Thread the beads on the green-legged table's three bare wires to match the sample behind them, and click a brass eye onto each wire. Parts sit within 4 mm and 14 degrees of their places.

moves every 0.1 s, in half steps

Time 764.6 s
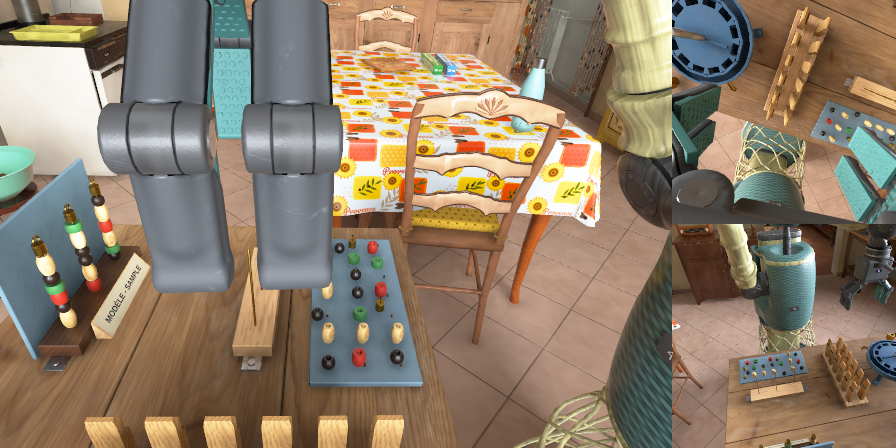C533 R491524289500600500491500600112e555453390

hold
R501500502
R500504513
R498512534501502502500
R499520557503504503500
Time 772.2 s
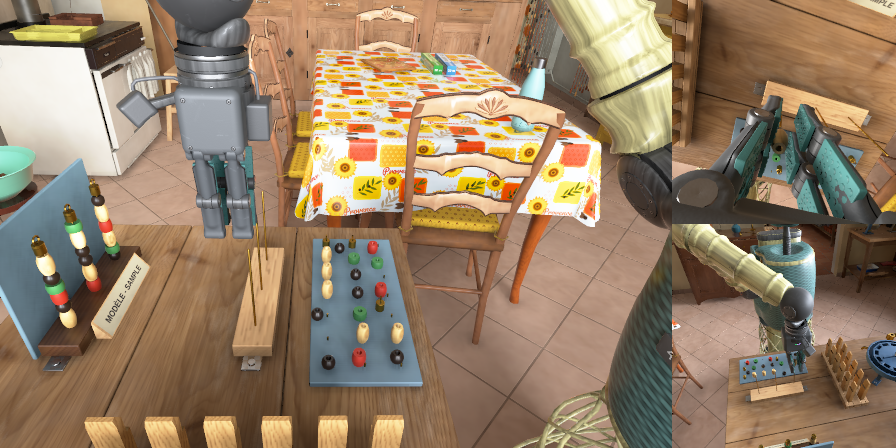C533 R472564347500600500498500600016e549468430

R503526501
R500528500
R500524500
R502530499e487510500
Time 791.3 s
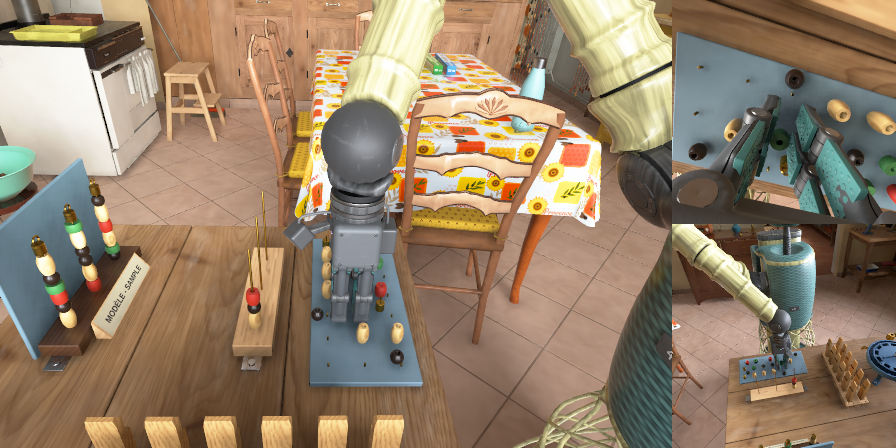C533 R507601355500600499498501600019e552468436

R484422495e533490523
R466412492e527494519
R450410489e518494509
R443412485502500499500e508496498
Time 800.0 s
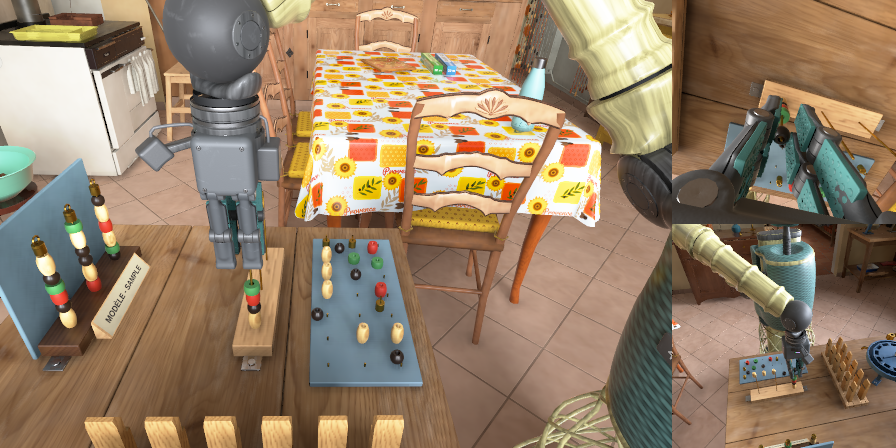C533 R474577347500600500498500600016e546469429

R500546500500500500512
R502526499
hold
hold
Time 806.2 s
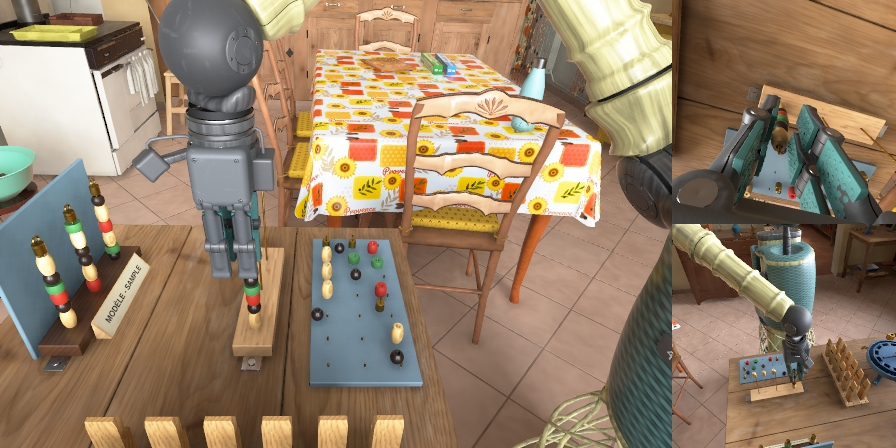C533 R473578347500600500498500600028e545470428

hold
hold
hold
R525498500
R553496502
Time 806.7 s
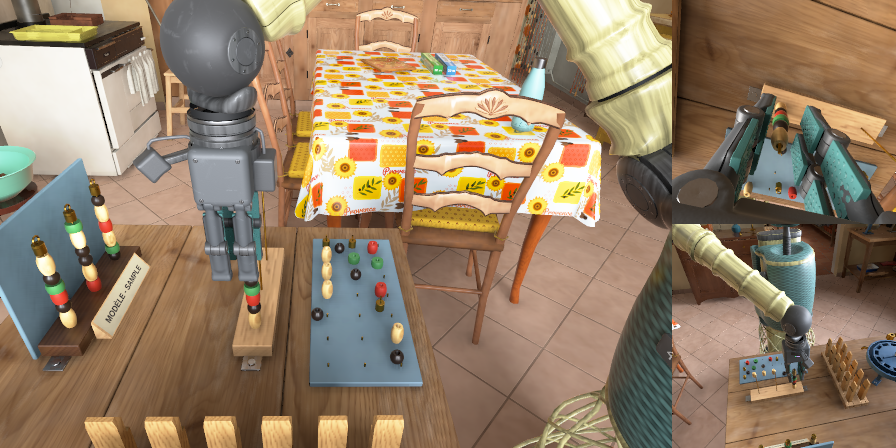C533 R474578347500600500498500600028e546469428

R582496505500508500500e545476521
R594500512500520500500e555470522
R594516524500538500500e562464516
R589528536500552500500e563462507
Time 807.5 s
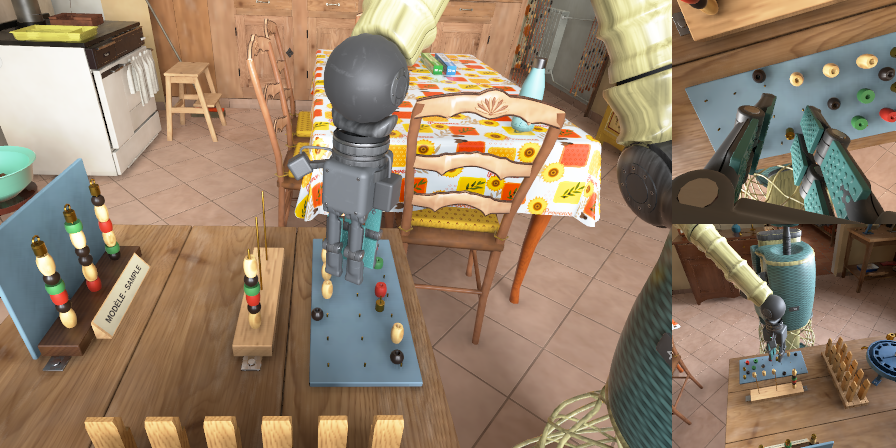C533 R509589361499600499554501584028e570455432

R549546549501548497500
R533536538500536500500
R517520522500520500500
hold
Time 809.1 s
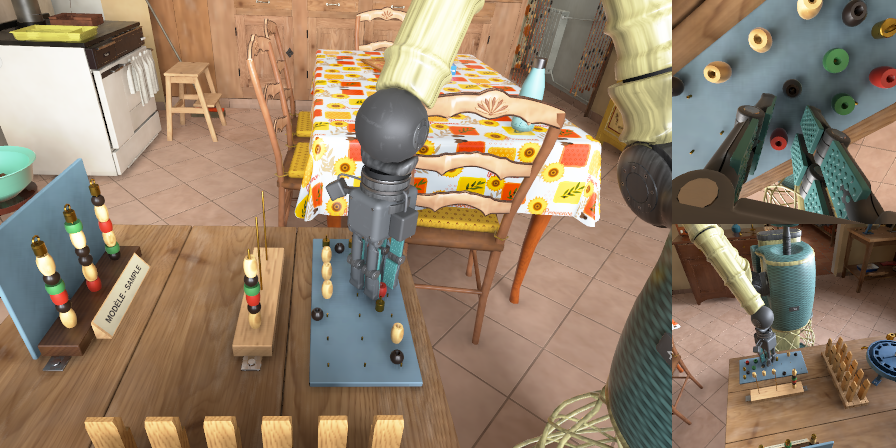C533 R517603370500600500575500566026e570453425

hold
R500500500500500500493
hold
hold
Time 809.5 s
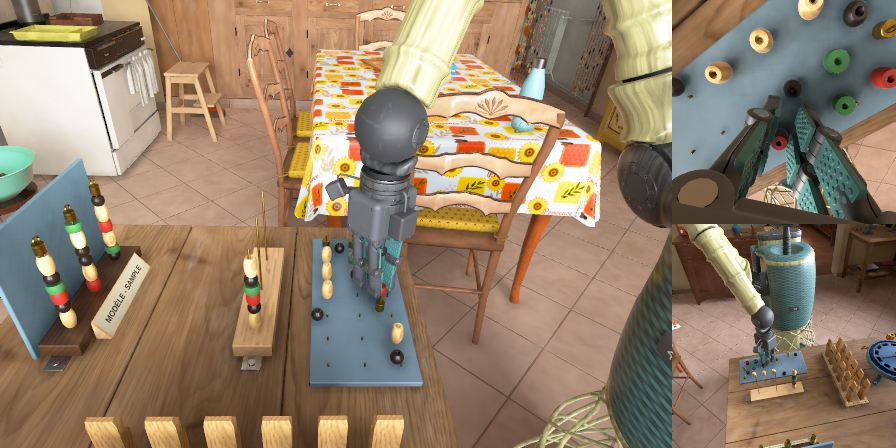C533 R517603370500600500575500566017e569453425

R500478500
R497452499500498500500
R482430497500486500500e538502547
R465420495502474499500e525514557
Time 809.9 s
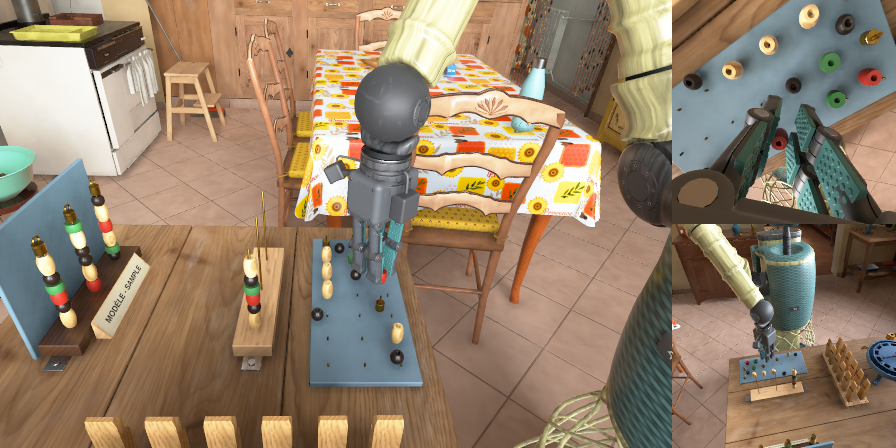C533 R515594370500600500572501569017e575452430

R443424493502464499500
R430432493500458500500
R423438489500456500500e472532536
R419444490500454500500e462534527
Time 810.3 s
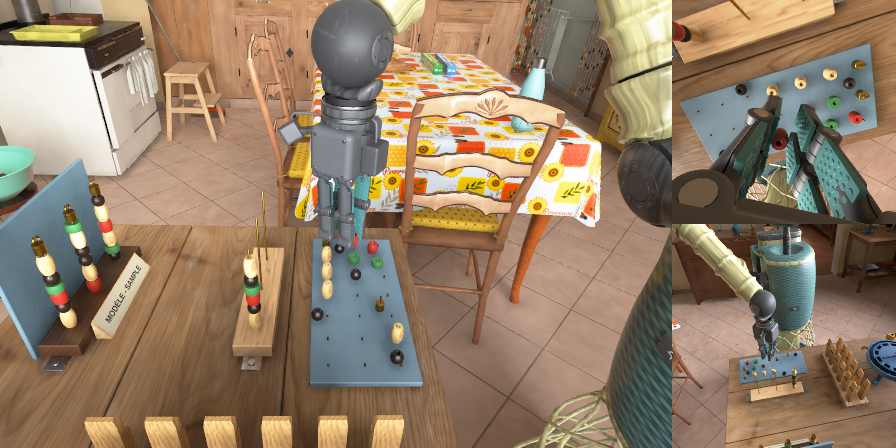C533 R502579368500600500549500587017e574458440

R417450489500454500500e455532517
R414452488500456500500e452530509
R412456488501456502500e450530501
R415462490501456502500e449530498
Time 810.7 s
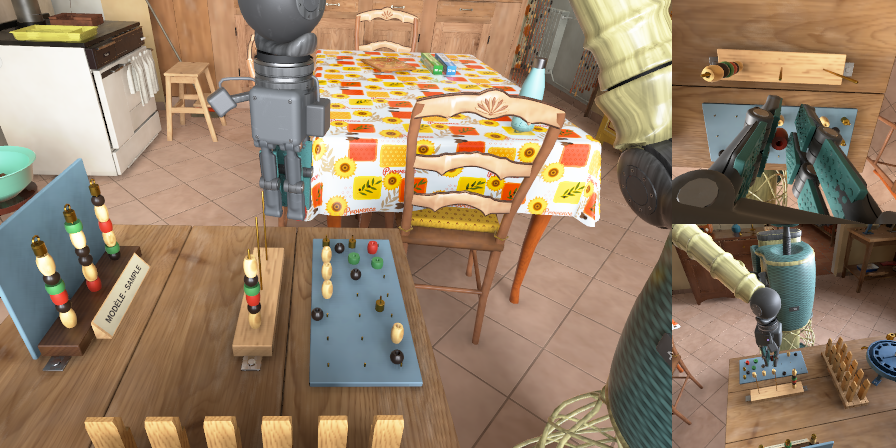C533 R484568366500600500518500598017e564465442

R430472491500464500500e456524493
R447482492500474500500e466518492
R471492495501486502500e480510496
Re494502500
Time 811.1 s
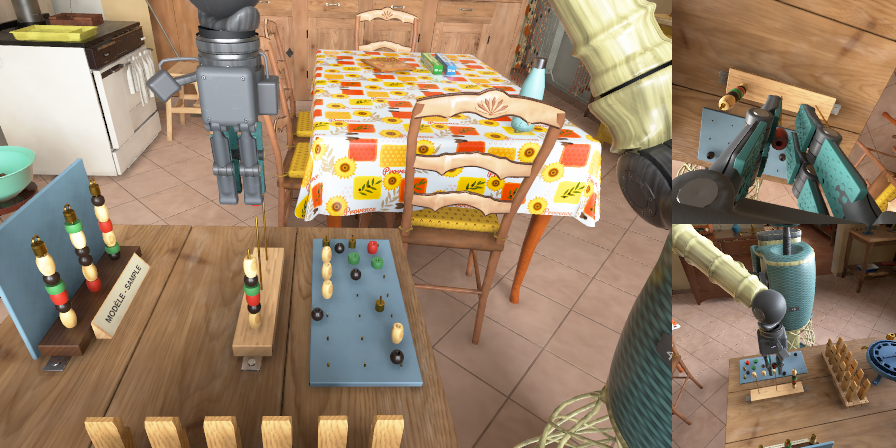C533 R472564365501600500498500600017e556469441

R500500500
hold
R499502498
R499514498
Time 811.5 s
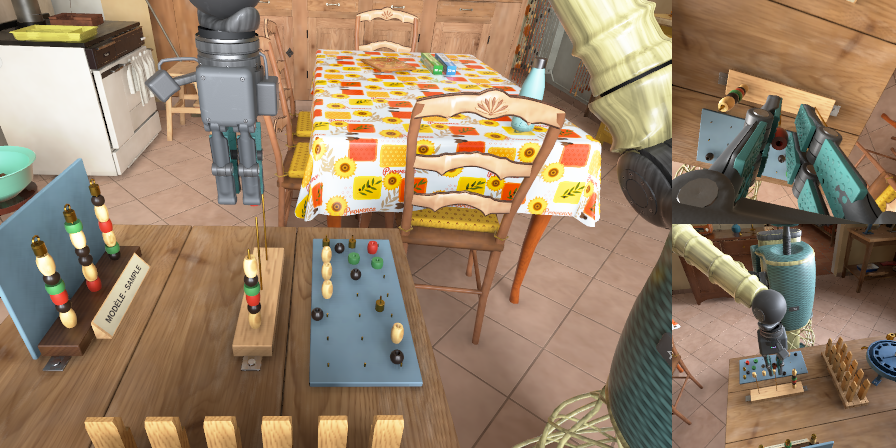C533 R472564365500600500498500600017e556469441

R500526500
R500528500
R502524499
R502530499
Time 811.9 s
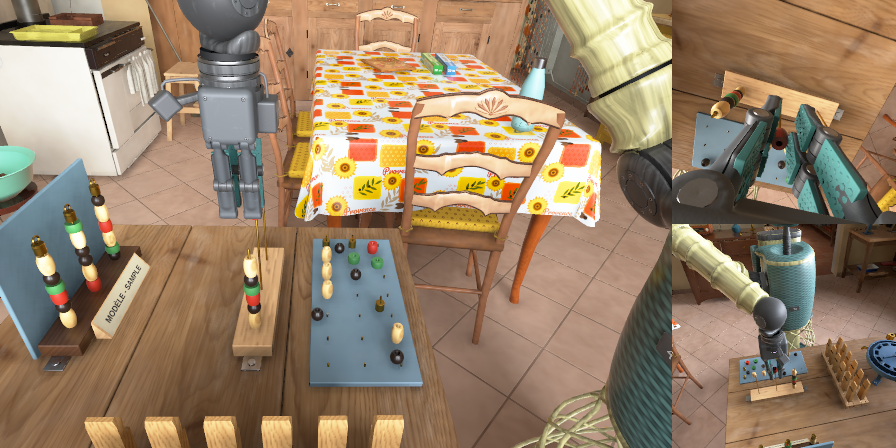C533 R472570365500600500498500600017e554469441

R500542500
R500558500e477518501
R500570500e473524500
R500574500e472522497
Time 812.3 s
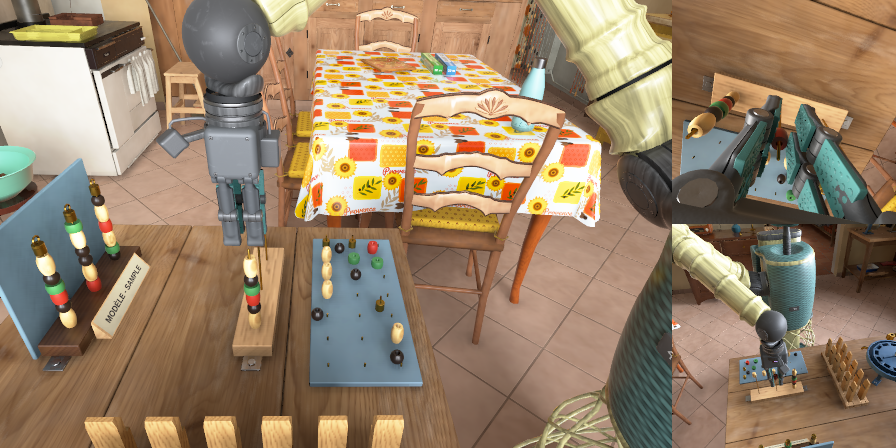C533 R472582365500600500498500600017e550473440

R501570497e470520493
R501558497500498500500e475516493
R500540500500498500512
R500518500
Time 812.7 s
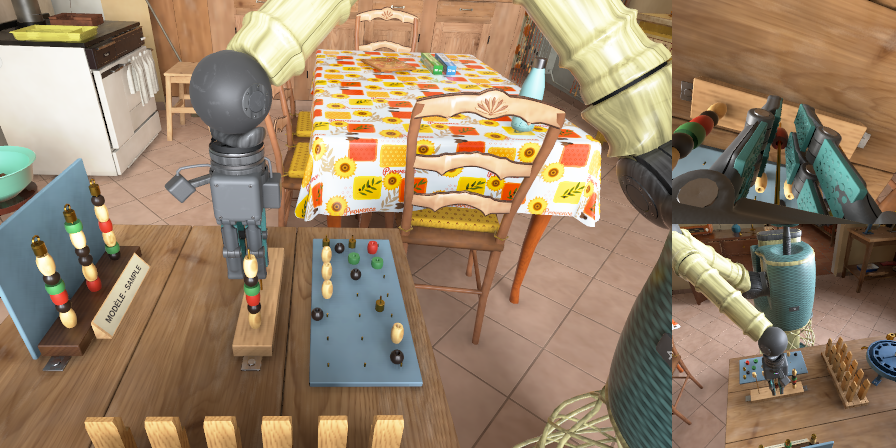C533 R472594365500600500497500600016e544476438

R502504499
hold
hold
hold
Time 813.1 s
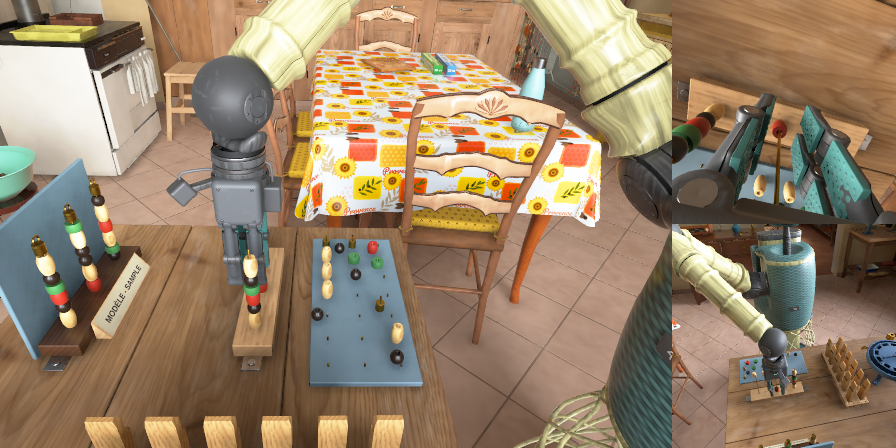C533 R472595365500600500497500600028e544476438

R527498500
R556494505
R577490524e551484540
R580490546500496500500
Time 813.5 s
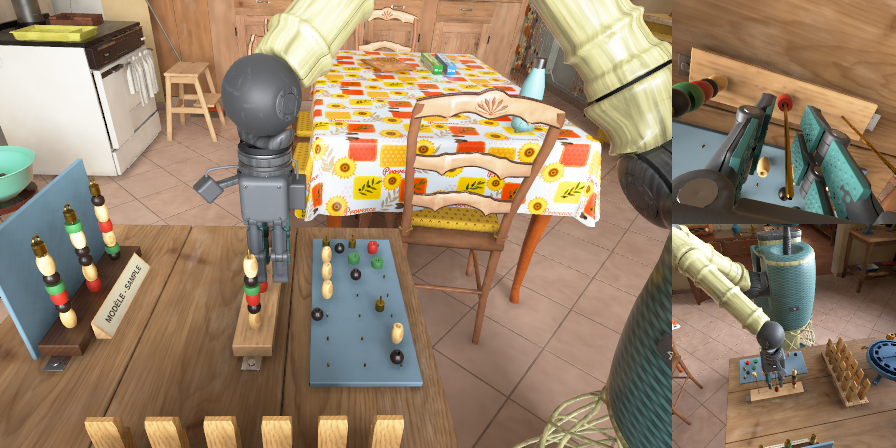C533 R482594367500600500497500600028e551473442

R567494571500492500500
R552500584500490500500e567516584
R536512572499490498500e548526571
R524524555501492497500e528524548
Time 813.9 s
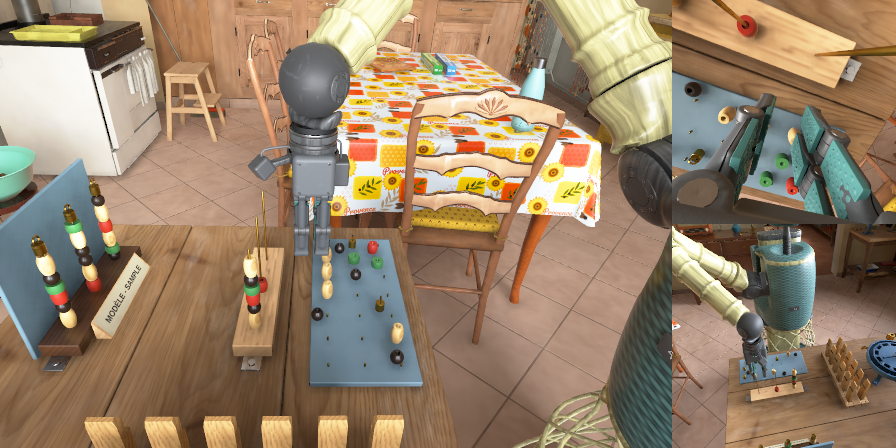C533 R494594382499600499491501600028e564476458

R511518528
hold
hold
R500500500
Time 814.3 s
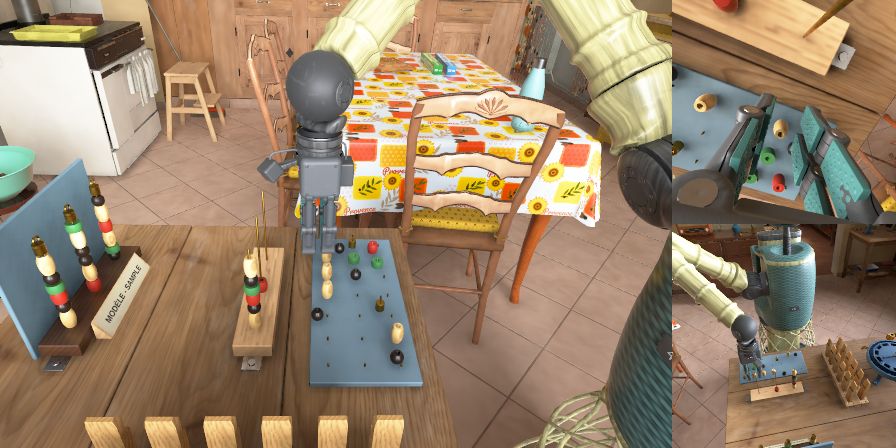C533 R495597386500600500489500599028e566478461

hold
hold
R502510499
R502520499
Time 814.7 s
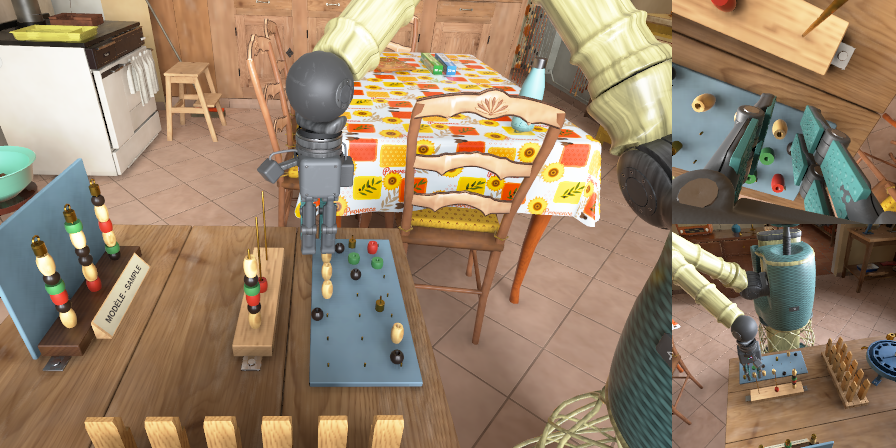C533 R495598386500600500489500599028e565478461

R500526500
R500524500
R500518500
R500510500
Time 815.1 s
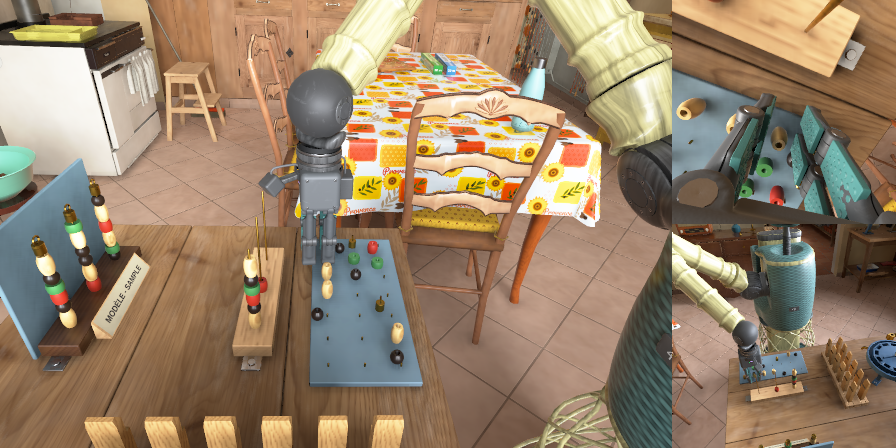C533 R495603386500600500489500599028e563478460

hold
hold
R501500497500500500484
hold
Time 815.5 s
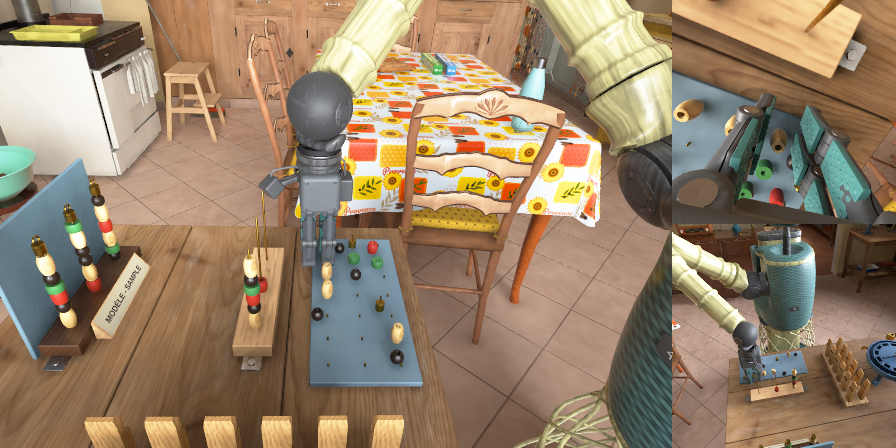C533 R495603386500600500489500599027e562478460

hold
hold
R500498500500500500494
R500498500500500500494
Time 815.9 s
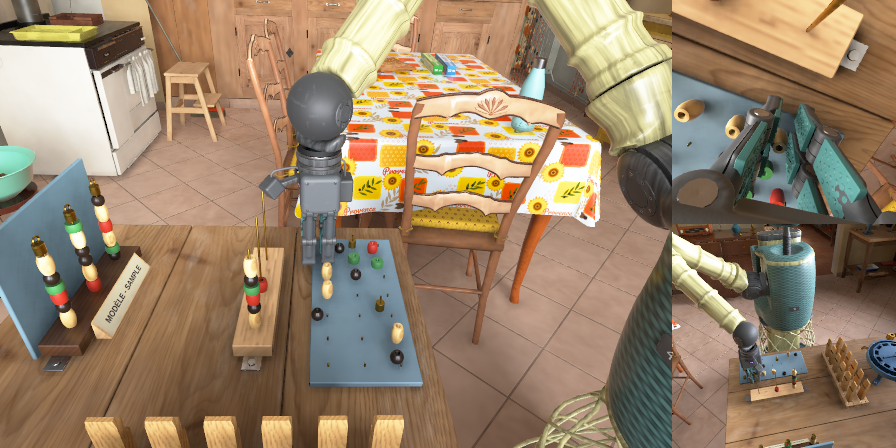C533 R495603386500600500489500599016e562478459

R500500500
hold
hold
R500476500e512500511
R499452496
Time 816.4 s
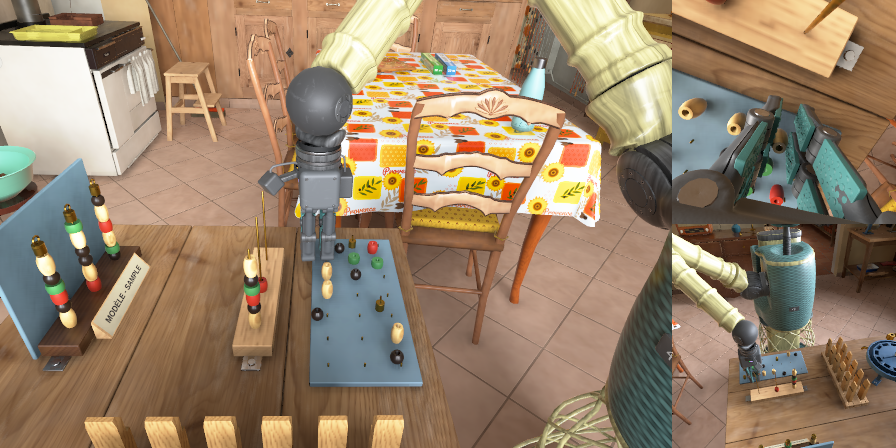C533 R495600386500600500489500599016e563479460

R490428489500502500500
R478416478e519478488
R467412469500504500500e506478479
R461416462500506500500e496476468
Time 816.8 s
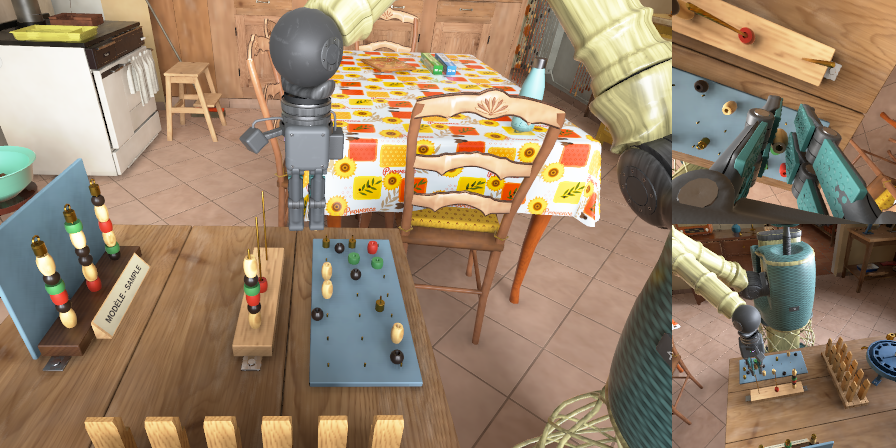C533 R490582381500600500491500600016e567474458

R455422458500506500500e487474460
R451426453500506500500e481476454
R446434450500506500500e473478448
R443446447e466484446
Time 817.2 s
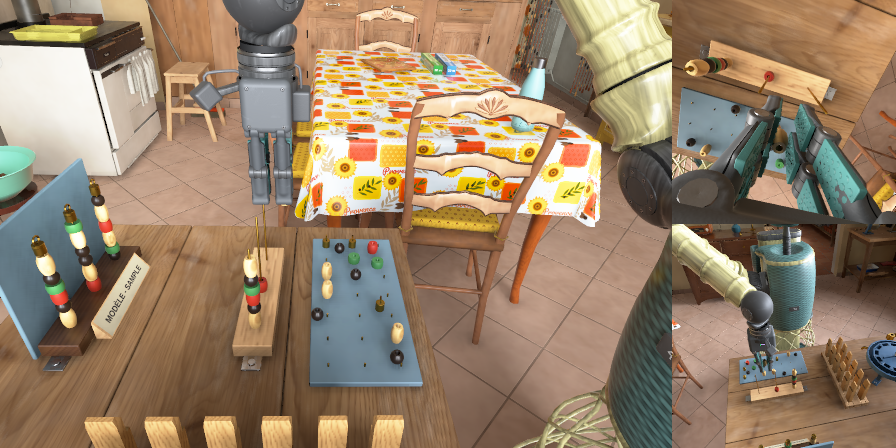C533 R479567371500600500496500600016e563469448

R449468451500504500500
R461488462
R478498478
hold
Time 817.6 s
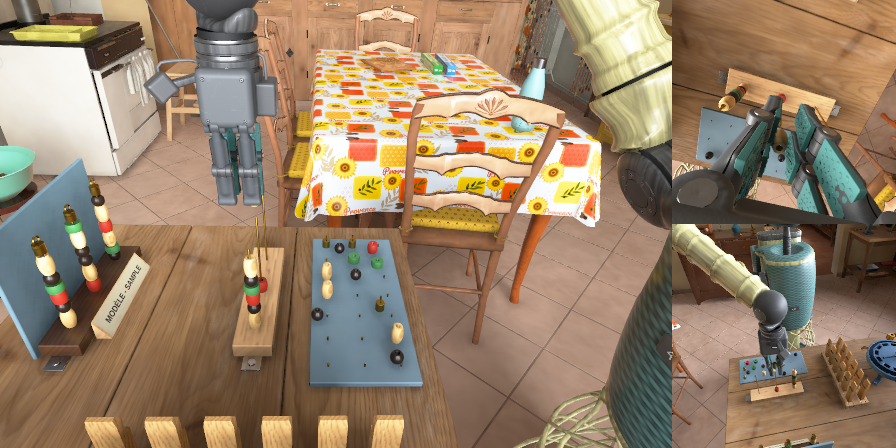C533 R472564365501600500497500600016e557467439

hold
hold
R500514500
R500526500
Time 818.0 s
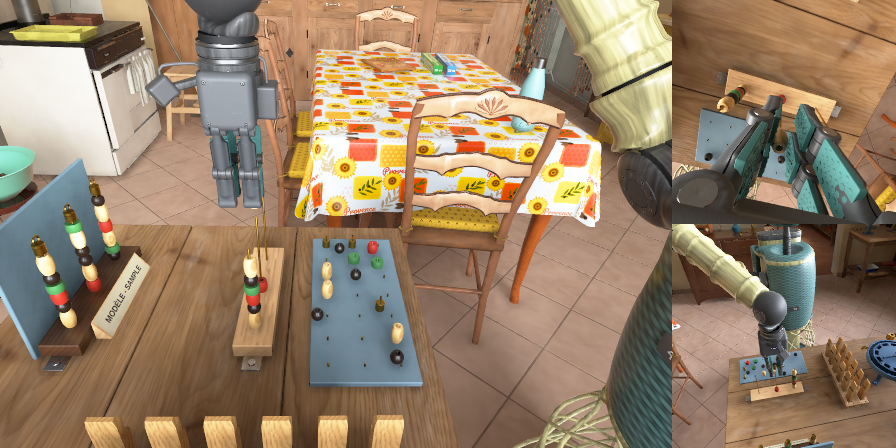C533 R472566365500600500497500600016e556467439

R501530502
R502526499
R502530499e489510504
R500540500e484514503
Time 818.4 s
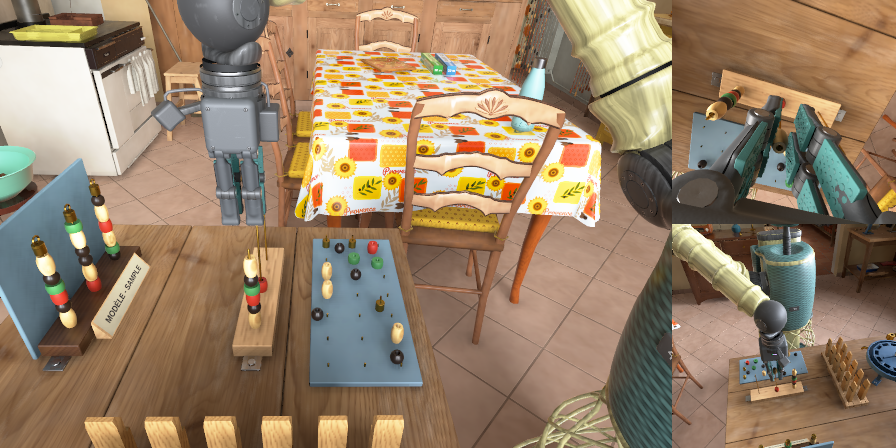C533 R472573365500600500497500600016e554469439

R500556500e479516500
R500570500e473518496
R500576500e470520493
R500574500e470520493
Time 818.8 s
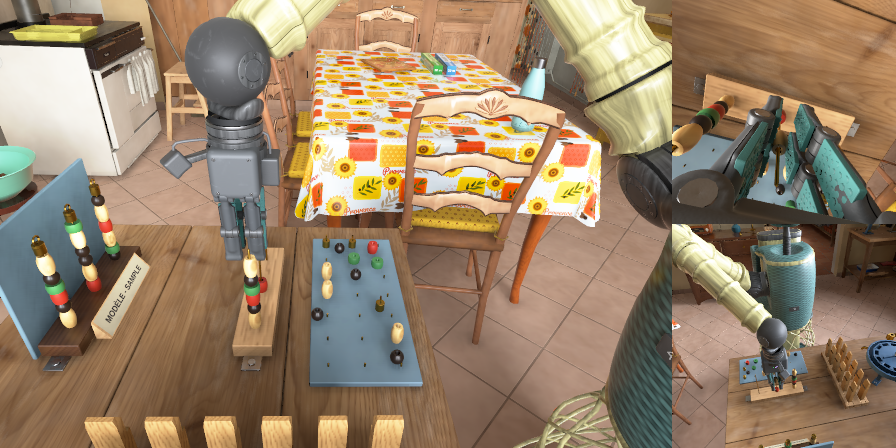C533 R472588365501600500497500600015e549473438

R502558499
R502540499500500500513
R500520500
hold
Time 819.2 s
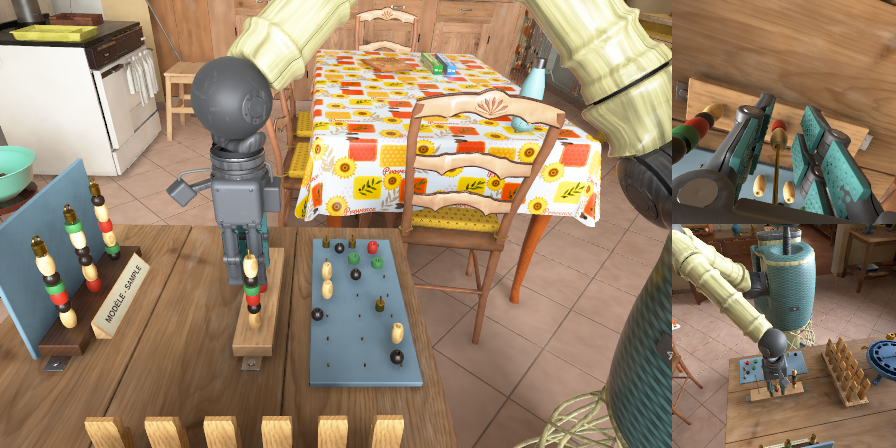C533 R472595365501600500497500600028e545475437

hold
R501498497
hold
hold
hold
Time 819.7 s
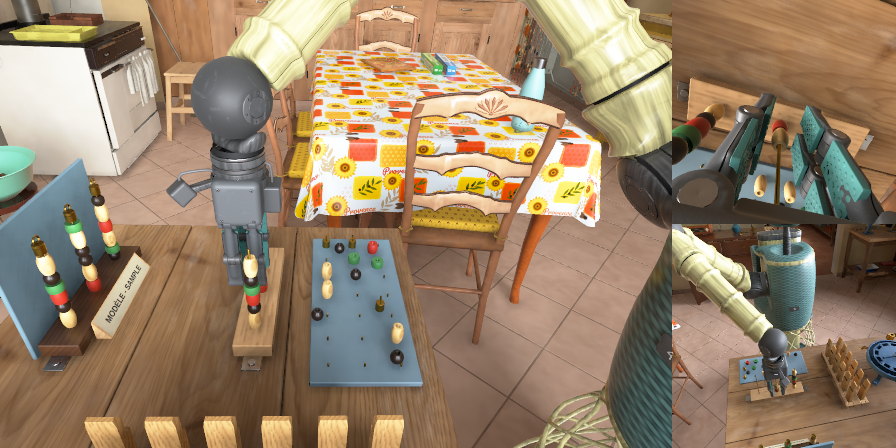C533 R472595365501600500497500600028e545475437

R519498500
R540496502
R567494499e536482520
R580494495500496500500e540480521
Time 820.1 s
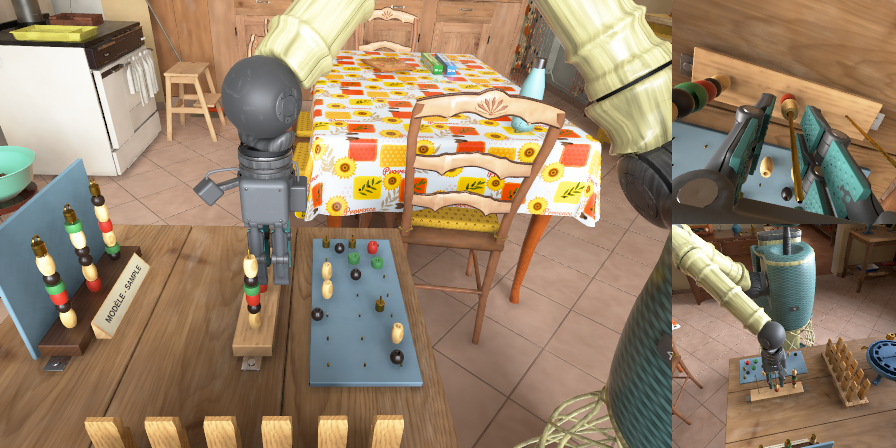C533 R482595365500600500497500600028e549473439

R577502473500486500500e525482505
R562510451500476500500e501490485
R535512445500476500500e483498474
R511512455499484498500
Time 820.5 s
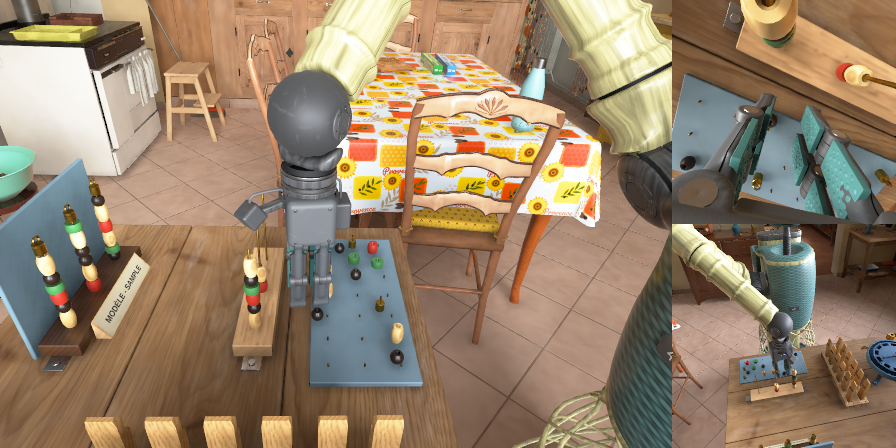C533 R493596356499600500482500598028e551470436

R498506473499492498500
hold
hold
R502498499
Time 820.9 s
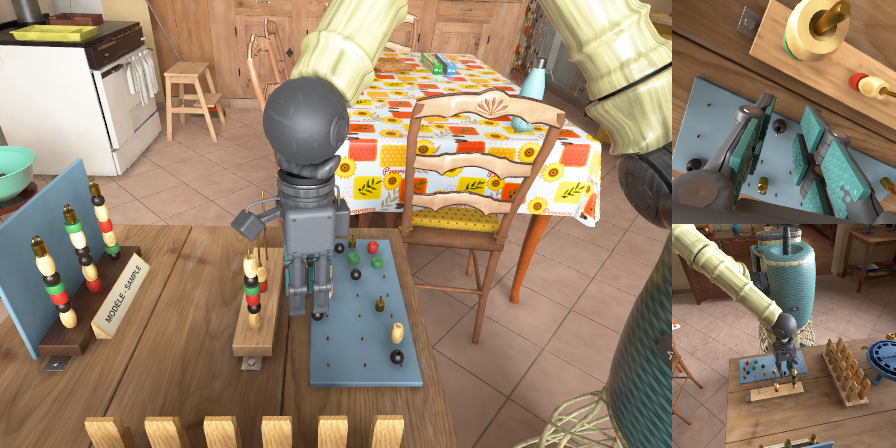C533 R493597354500600500480500598028e548470434

R502502499
R500512500
R500522500
R500528500
